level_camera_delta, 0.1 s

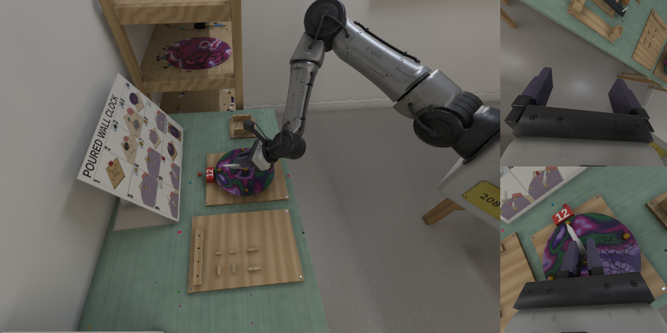R -18 581 486, -74 63 23, 30 1 95, 14. L 404 384 -182, -59 81 2, -31 -25 92, 94. Base. Camera 659, 0 79 62, 100 -1 0

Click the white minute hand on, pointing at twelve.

R501503501500500500486 L500500500 B500500500
